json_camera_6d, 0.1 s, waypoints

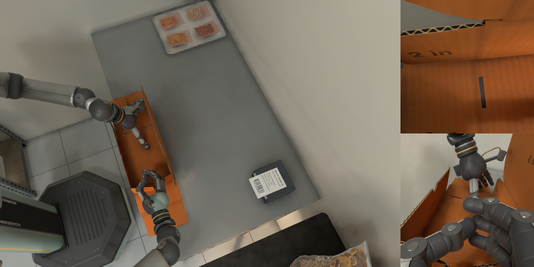R -193 148 1101, -39 -80 45, 87 -49 -11, 0, tips 0 1 136, 23 5 141, 0 12 144, -23 7 142. L -222 -41 1271, 52 17 84, 20 93 -31, 126, tips 0 103 125, 23 -102 129, 0 -102 129, -23 -102 128. Base. Camera 1929, 0 -37 -93
{"right": {"position": [-0.193, 0.148, 1.101], "rotation": [-0.306, -0.349, -0.886, 0.868, -0.485, -0.108], "gripper": 0.000, "thumb": [0.000, 0.001, 0.136], "index": [0.023, 0.005, 0.141], "middle": [0.000, 0.012, 0.144], "ring": [-0.023, 0.007, 0.142]}, "left": {"position": [-0.222, -0.041, 1.271], "rotation": [0.829, -0.326, -0.454, 0.197, 0.930, -0.309], "gripper": 0.126, "thumb": [0.000, 0.103, 0.125], "index": [0.023, -0.102, 0.129], "middle": [0.000, -0.102, 0.129], "ring": [-0.023, -0.102, 0.128]}, "base": [0.000, 0.000, 0.000]}

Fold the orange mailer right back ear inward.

{"right": {"position": [-0.192, 0.150, 1.109], "rotation": [-0.317, -0.333, -0.888, 0.866, -0.483, -0.128], "gripper": 0.000, "thumb": [0.000, -0.007, 0.141], "index": [0.023, 0.011, 0.144], "middle": [0.000, 0.010, 0.144], "ring": [-0.023, 0.010, 0.144]}, "left": {"position": [-0.225, -0.032, 1.289], "rotation": [0.837, -0.276, -0.473, 0.159, 0.949, -0.273], "gripper": 0.126, "thumb": [0.000, 0.086, 0.138], "index": [0.023, -0.102, 0.129], "middle": [0.000, -0.102, 0.129], "ring": [-0.023, -0.084, 0.140]}, "base": [0.001, 0.000, 0.000]}
